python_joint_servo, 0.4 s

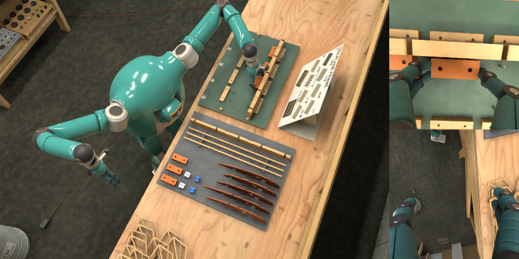R joints 101 131 -57 118 125 -111 10, 225 -455 236, 4 3 -100, 98 18 5, 126, tips 0 -75 146, 12 74 147, -12 74 147. L joints 123 124 -109 130 -90 77 -42, 340 454 61, 24 8 -97, 32 -95 0, 73, tips 0 47 145, 12 -43 147, -12 -43 146. Torso joints 466. Base. Camera 930 -514 1681, -35 29 -89, 72 69 -6
right.servo_j([1.768, 2.290, -0.994, 2.058, 2.188, -1.931, 0.169])
right.gripper.move(0.126)
right.move_thumb(0.000, -0.075, 0.146)
right.move_index(0.012, 0.074, 0.147)
right.move_middle(-0.012, 0.074, 0.147)
left.servo_j([2.153, 2.159, -1.906, 2.266, -1.570, 1.341, -0.730])
left.gripper.move(0.073)
left.move_thumb(0.000, 0.047, 0.145)
left.move_index(0.012, -0.043, 0.147)
left.move_middle(-0.012, -0.043, 0.146)
torso.move(0.466)
base.move(0.000, 0.000, 0.000)

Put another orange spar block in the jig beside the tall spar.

left.servo_j([2.121, 2.133, -1.933, 2.262, -1.601, 1.293, -0.712])
left.gripper.move(0.058)
left.move_thumb(0.000, 0.030, 0.144)
left.move_index(0.012, -0.031, 0.146)
left.move_middle(-0.012, -0.029, 0.146)
